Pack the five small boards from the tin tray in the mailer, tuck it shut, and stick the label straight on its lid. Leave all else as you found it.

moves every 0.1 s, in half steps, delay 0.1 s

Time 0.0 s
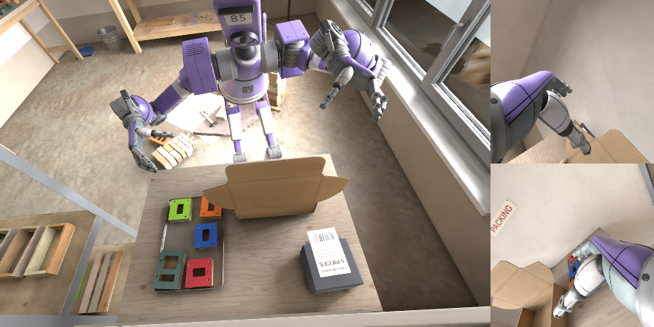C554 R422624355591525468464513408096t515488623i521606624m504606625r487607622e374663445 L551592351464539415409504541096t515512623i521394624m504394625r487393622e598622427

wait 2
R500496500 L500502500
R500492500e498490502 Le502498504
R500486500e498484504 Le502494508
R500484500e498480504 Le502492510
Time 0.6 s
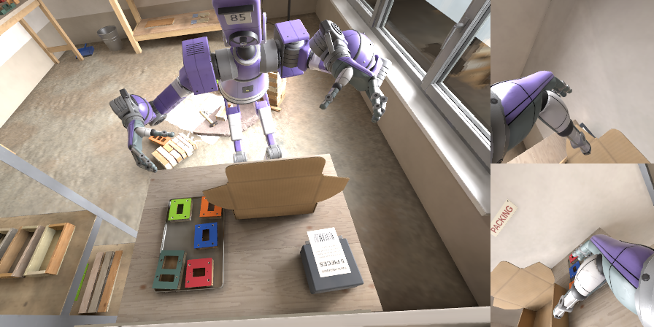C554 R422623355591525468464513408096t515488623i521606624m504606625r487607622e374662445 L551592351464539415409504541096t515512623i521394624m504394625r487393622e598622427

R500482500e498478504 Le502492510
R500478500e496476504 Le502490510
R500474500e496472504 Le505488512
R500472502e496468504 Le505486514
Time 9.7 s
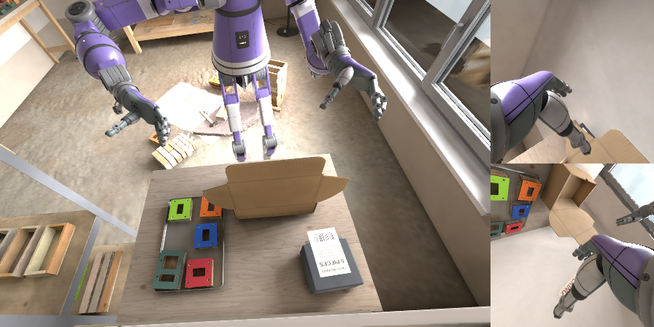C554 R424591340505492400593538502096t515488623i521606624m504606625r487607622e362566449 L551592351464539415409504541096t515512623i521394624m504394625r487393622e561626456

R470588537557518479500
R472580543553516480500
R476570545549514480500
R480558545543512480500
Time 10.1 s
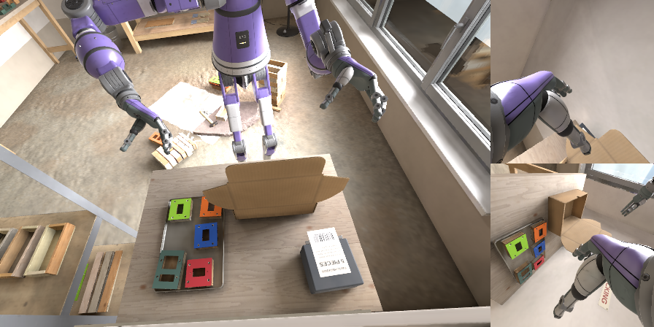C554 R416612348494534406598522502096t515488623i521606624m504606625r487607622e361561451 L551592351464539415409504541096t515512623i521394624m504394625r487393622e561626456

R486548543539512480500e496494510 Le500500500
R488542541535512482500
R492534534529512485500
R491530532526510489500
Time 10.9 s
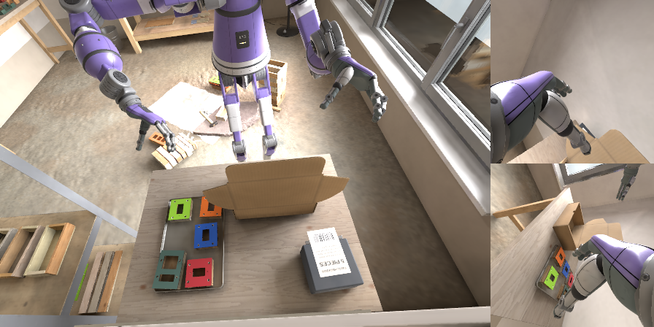C554 R412630364493573432600501491096t515488623i521606624m504606625r487607622e361558454 L551592351464539415409504541096t515512623i521394624m504394625r487393622e561626456

R500502502502500498500
hold
hold
hold
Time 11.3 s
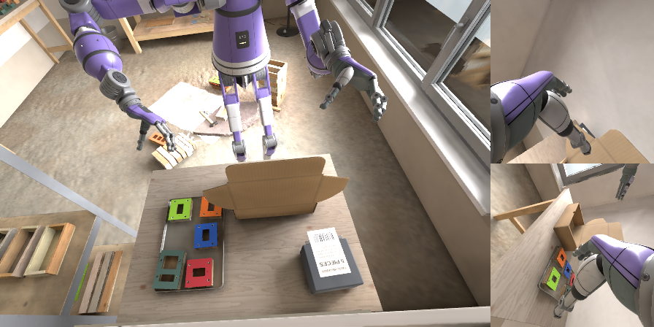C554 R412630365494574433600500491096t515488623i521606624m504606625r487607622e361558455 L551592351464539415409504541096t515512623i521394624m504394625r487393622e561626456

R510498496 L504526506514506497500
R518498491 L511552514526512495500
R522500491 L515564517532516495500
R522500491 L515564519532518495500
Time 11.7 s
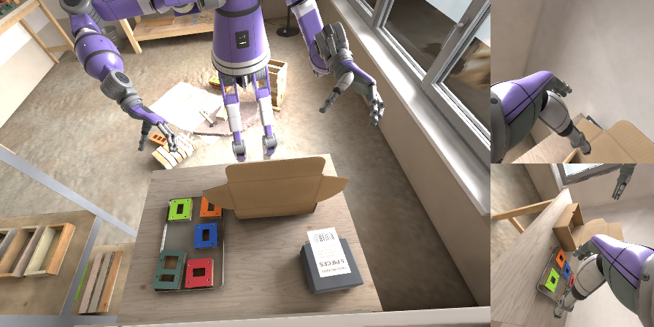C554 R413630364494574433600500491096t515488623i521606624m504606625r487607622e361559454 L552597352461547420411502545096t515512623i521394624m504394625r487393622e563625457

R522500491 L515562523530520497500
R520500489 L515558527526522497500
R520500489 L520558535526524499500
R522500489 L524558539524528499500
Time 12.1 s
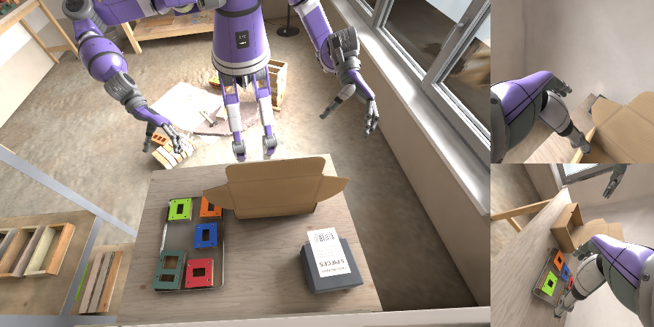C554 R418630362494574433600500491096t515488623i521606624m504606625r487607622e361562451 L555613359451564441419492558096t515512623i521394624m504394625r487393622e571623462

R522500491 L528552545520530501500
R522500491 L534550552514532501500e555476562
R520500491 L545542560508534502500e555472574
R520500491 L555534568502534500500
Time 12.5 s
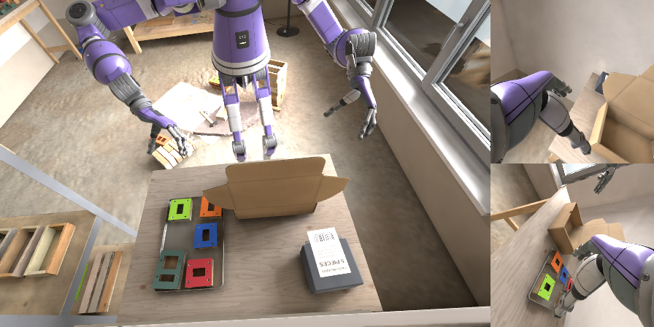C554 R422630360494574433600500491096t515488623i521606624m504606625r487607622e362566449 L560623368442570459431484571096t515512623i521394624m504394625r487393622e581620472

R520498489 L565520569494530498500
R520500489 L571510567486526497500
R520500491 L575500565482520495500
R520500491 L577492565480516491500
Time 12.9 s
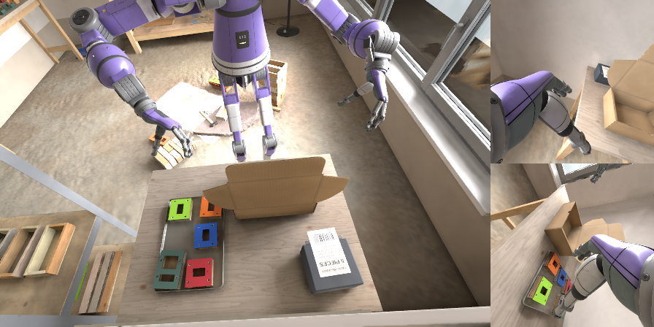C554 R427630357494574433600500491096t515488623i521606624m504606625r487607622e363570447 L575628384435570470450490586096t515512623i521394624m504394625r487393622e590613490

R522500491 L579486562479512487500e495492564
R520500491 L575484557479508485500
R512500493 L548490536485506489500
hold
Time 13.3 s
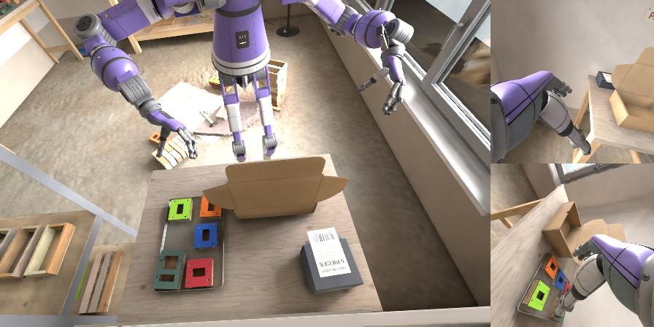C554 R431630356494574433600500491096t515488623i521606624m504606625r487607622e365574444 L591625397439571465456507590096t515512623i521394624m504394625r487393622e590611504

hold
hold
R500500500
hold
B503499499
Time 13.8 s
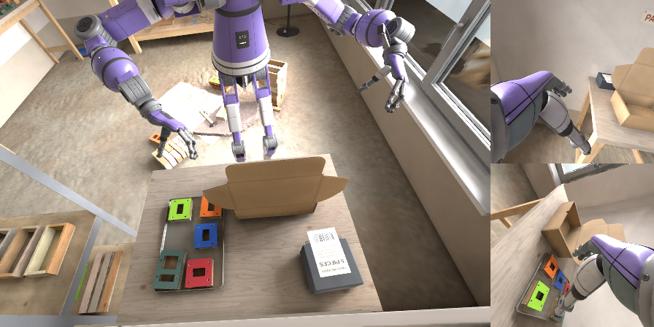C554 R431630355494574433600500491096t515488623i521606624m504606625r487607622e365574444 L592625397439571465458509590096t515512623i521394624m504394625r487393622e589611505

B513497495
B527494490
B540491486
B551489483
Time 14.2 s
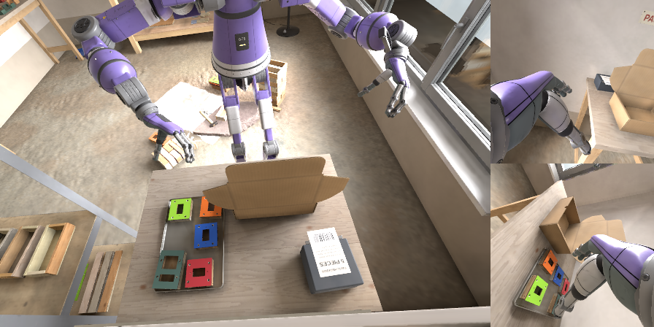C554 R428629350493574433599500489096t515488623i521606624m504606625r487607622e364574440 L589624388439571465459509591096t515512623i521394624m504394625r487393622e589611499

B558487480
B561486478
B561486478
B555488480
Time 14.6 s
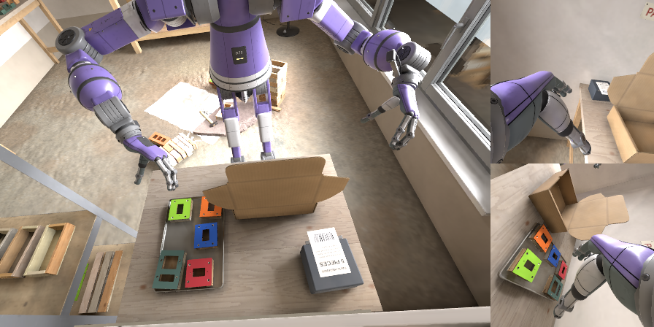C554 R419630327489574434599500483096t515488623i521606624m504606625r487607622e360574423 L582625356437571470465509593096t515512623i521394624m504394625r487393622e588611469

B548489483
B538492486
B524495491
B510498496
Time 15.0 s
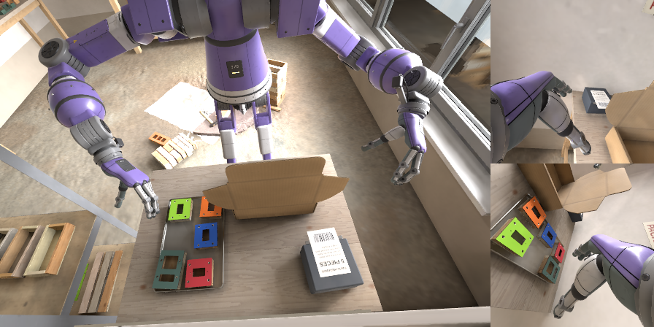C554 R411630312486574435598500479096t515488623i521606624m504606625r487607622e356575408 L575625334435571473469508595096t515512623i521394624m504394625r487393622e586611442

hold
hold
hold
hold
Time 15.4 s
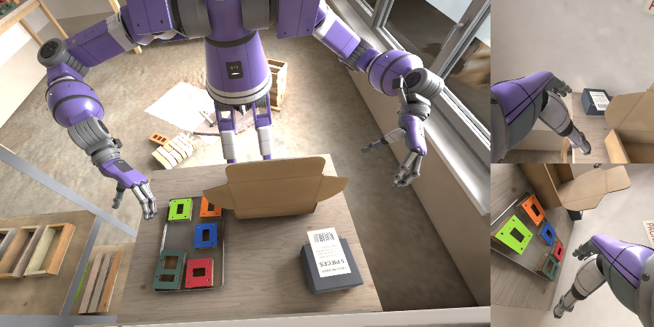C554 R410630311486574435598500478096t515488623i521606624m504606625r487607622e355575406 L574625332435571473470509595096t515512623i521394624m504394625r487393622e586611439

hold
hold
hold
E507508
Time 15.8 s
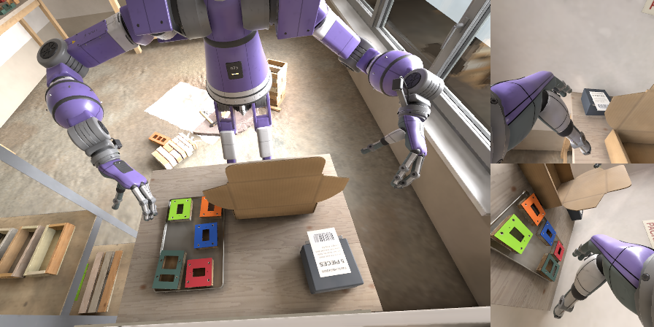C554 R409630311486574435598500478096t515488623i521606624m504606625r487607622e355575406 L574625331435571473470509595096t515512623i521394624m504394625r487393622e586611439

E526527
E545547
E552554
E539540
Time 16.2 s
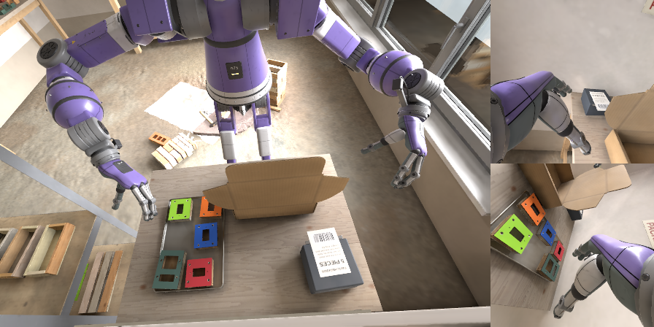C554 R409630310486574435598500478096t515488623i521606624m504606625r487607622e355575406 L574625331435571473470509595096t515512623i521394624m504394625r487393622e586611439

hold
hold
hold
hold
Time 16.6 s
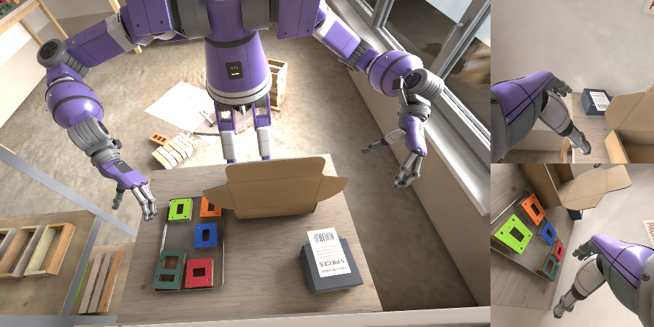C554 R409630310486574435598500478096t515488623i521606624m504606625r487607622e355575406 L574625331435571473470509595096t515512623i521394624m504394625r487393622e586611439

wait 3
Rr500499500
Ri501500500m501500500r500480501
Ri502500500m502500500r501448487
Ri502500500r502438457
Rr502459447
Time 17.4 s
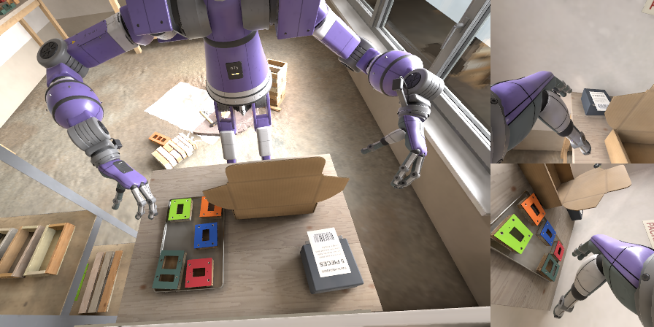C554 R409630310486574435598500478096t515488623i522605624m505606625r488567616e355575406 L574625331435571473470509595096t515512623i521394624m504394625r487393622e586611439

hold
Rr501498487
Rr500500495
R504504504500498500500t500503501i500494501m500497500r500500497
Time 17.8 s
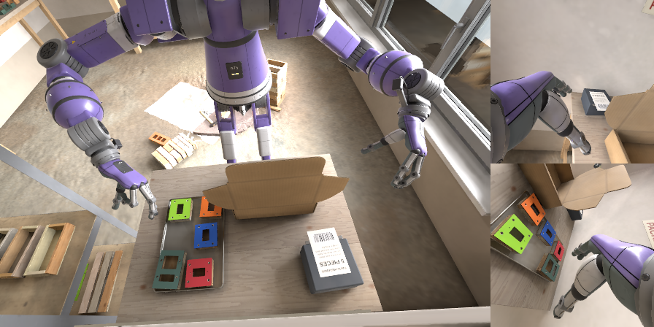C554 R409630310486574435598500478096t515488623i523606624m506606625r490539569e355575406 L574625331435571473470509595096t515512623i521394624m504394625r487393622e586611439

R521528527502490500500t500508501i500492501m500492500
R540556550506482500500t500511501i501493501m500488500
R549570562506476498500t500506500i501495500m500495500
R551570564506476498500t500504500i500496500m500496500
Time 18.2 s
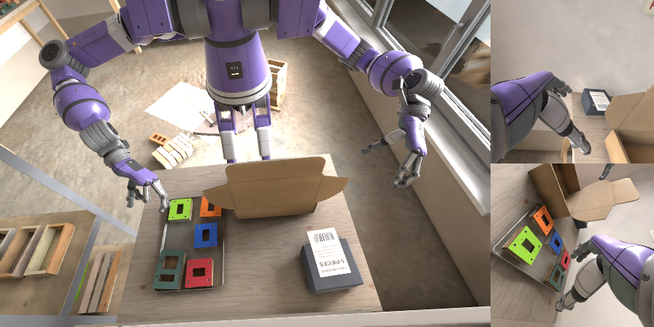C554 R415638317491576436599500487085t515497624i524597626m506597625r490540566e356576407 L574625331435571473470509595096t515512623i521394624m504394625r487393622e586611439

R551572566506476500500t500508501i500495500m500496500r500500499
R549566560506476500500t500501500i500499500m500498500
R530540537504484500500t500499500
R511516514
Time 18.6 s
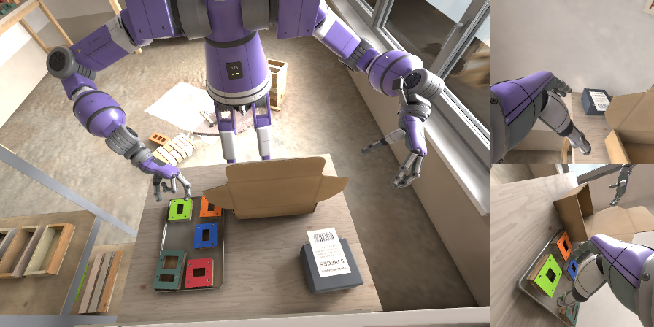C554 R426652330502578438600500504077t515502625i524593626m506594625r490540566e357580407 L574625331435571473470509595096t515512623i521394624m504394625r487393622e586611439

Ri500501500r500500501
hold
R500504498
R501532488
R501560480
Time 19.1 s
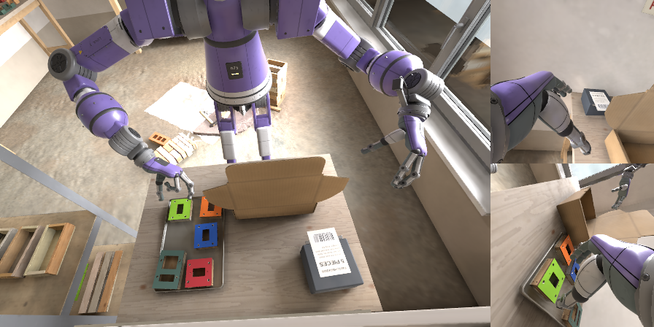C554 R426653331503579438600500505080t515499625i524594626m506594625r490540566e357582407 L574625331435571473470509595096t515512623i521394624m504394625r487393622e586611439

R501570478
R501558480
R501534488
hold
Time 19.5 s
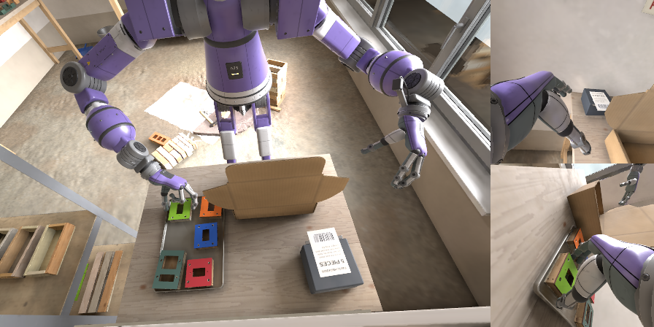C554 R426664327503579438600500505080t515499625i524594626m506594625r490540566e361591404 L574625331435571473470509595096t515512623i521394624m504394625r487393622e586611439

hold
Rt501502500i500498500m500497500
Rt501508500i500492500m500492500
Rt501503500i499500500m500499500
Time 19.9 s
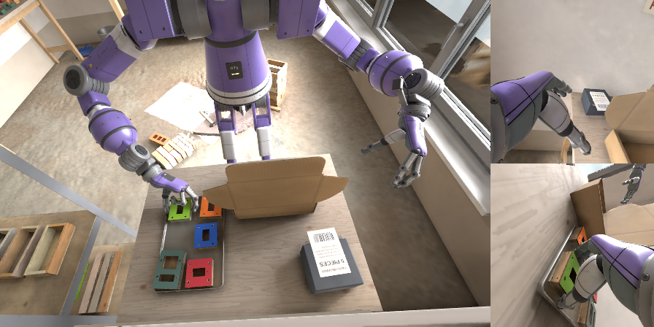C554 R426667326503579438600501505078t514500624i524593626m506593625r490540566e362592404 L574625331435571473470509595096t515512623i521394624m504394625r487393622e586611439

Rt501507501i500498500m500498500r500500499
Rt501513500i500495500m500494499r500500497
R500500500t501518499i500490500m500490499
Rr500500497
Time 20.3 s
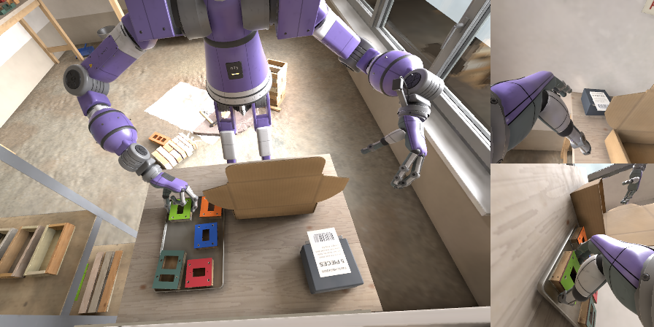C554 R426667326503579438600500505067t515507625i524589626m506589625r490540565e362592404 L574625331435571473470509595096t515512623i521394624m504394625r487393622e586611439

Rt500516499i499491500m500489499r500500497
R500496500i500490500m500488499
R500474500r500500497
R500448500t500517499m500490499r500501497
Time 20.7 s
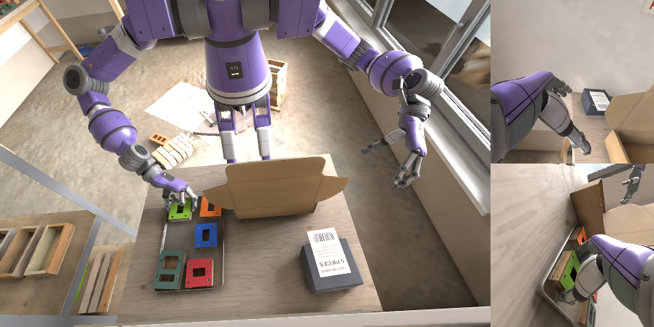C554 R426666326503579438600500505063t515509625i523587626m506587625r490540561e362592404 L574625331435571473470509595096t515512623i521394624m504394625r487393622e586611439

R500434500
R500438500r500501497
R500460500
hold
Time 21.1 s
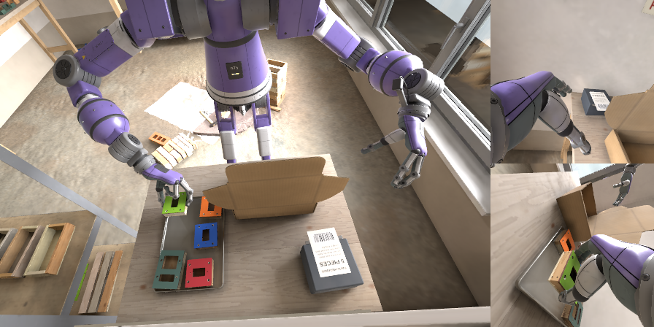C554 R426655326503579438600501505063t515509625i524586626m507587625r490541558e359585405 L574625331435571473470509595096t515512623i521394624m504394625r487393622e586611439

Rt501517499r500501499
hold
R506498502
R537486518
R573474533
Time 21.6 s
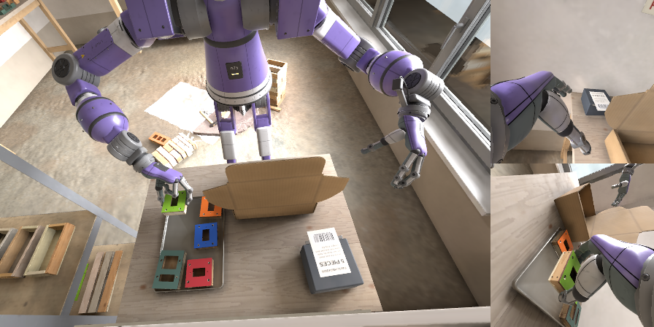C554 R427652327503579438600500505063t515509625i524586626m507587625r490542556e358584405 L574625331435571473470509595096t515512623i521394624m504394625r487393622e586611439

R590468540
R592470540
R595472532
R599476524t502517499r500501499
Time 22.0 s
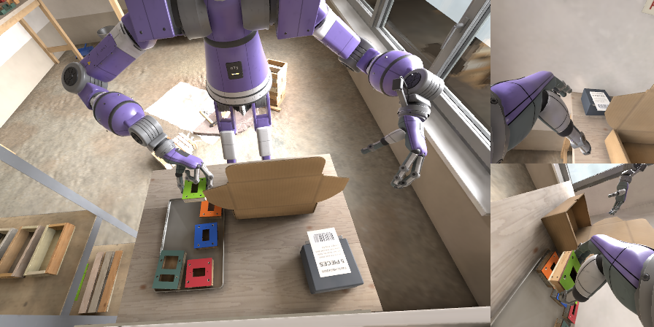C554 R446646335503579438600501505063t515509625i524586626m507587625r490542556e361591404 L574625331435571473470509595096t515512623i521394624m504394625r487393622e586611439

R601482516
R602488508
R606494503500500498500
R604498498
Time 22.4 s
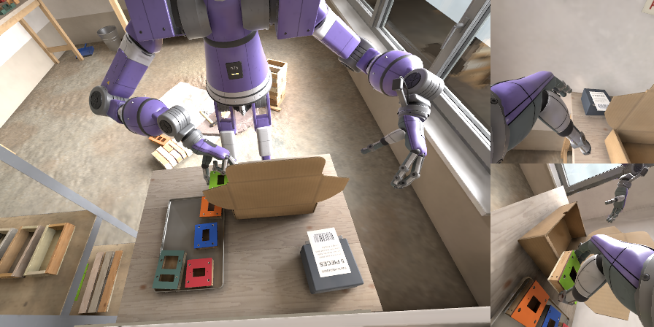C554 R467643338503579438600500505063t516509625i524586626m507586625r490543555e374607397 L574625331435571473470509595096t515512623i521394624m504394625r487393622e586611439

R606502497
R598510494500500500500
R566540497
R532568499
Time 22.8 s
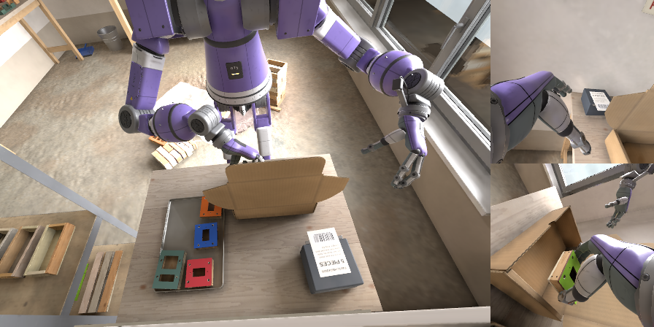C554 R489645337503579438600500504063t516509625i524586626m507586625r490543555e394620389 L574625331435571473470509595096t515512623i521394624m504394625r487393622e586611439

R508584502
R500584502
R498570500
R498554500t500513499i500494500m499493499
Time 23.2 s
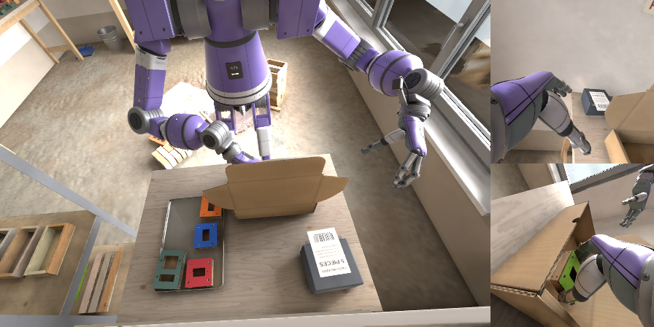C554 R491662337503579438600500504063t516509625i524586626m507586625r490543555e398625393 L574625331435571473470509595096t515512623i521394624m504394625r487393622e586611439

R500526500t500504500i500498500m500498500
R500508500t500499500i500501500m500501500
Rt500499500i500501500
Rt500499500i500502500m500502500
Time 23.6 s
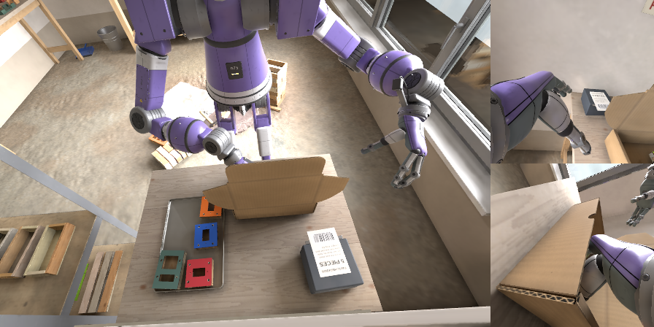C554 R491667337503579438600500505065t516507625i524587626m507587626r490543555e399626395 L574625331435571473470509595096t515512623i521394624m504394625r487393622e586611439

Rt500498500i500502500m500502500
Rt500494500i500505500m500506500r500499502
Ri500504500r500499505
Rt499496500m499503500r500499505
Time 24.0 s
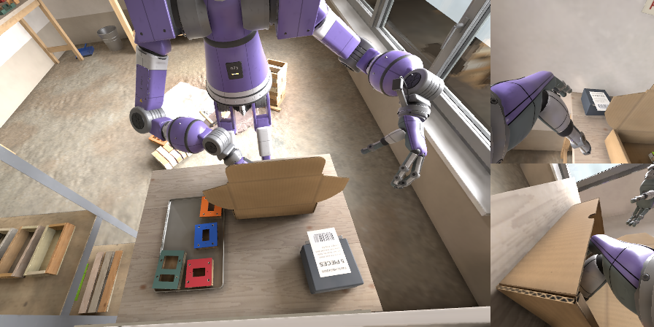C554 R491667337503579438600500505074t516503625i524592626m507592626r490542556e399626395 L574625331435571473470509595096t515512623i521394624m504394625r487393622e586611439

Rr500499505
Rr500499505
Rr500499505
hold
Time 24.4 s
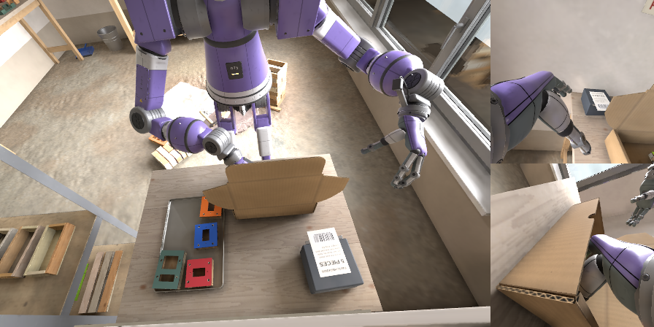C554 R491667337503579438600500505078t515500625i524593626m506594626r490541562e399626395 L574625331435571473470509595096t515512623i521394624m504394625r487393622e586611439

hold
R500458500
R500416500
R498396500
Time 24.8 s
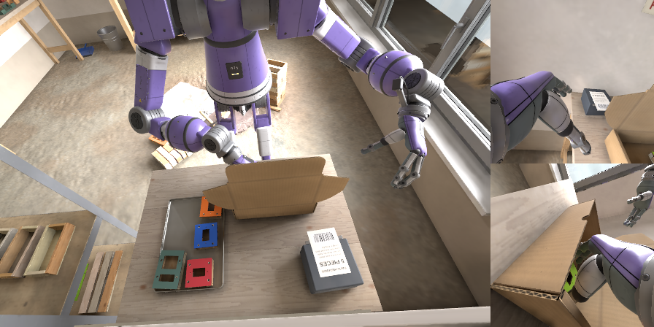C554 R491664337503579438600500505078t515500625i524593626m506594626r490541566e398626395 L574625331435571473470509595096t515512623i521394624m504394625r487393622e586611439

R488406497t500499500i500501500
R456436490502502500500
R423466483504502500500i500501500
R403490478506504500500
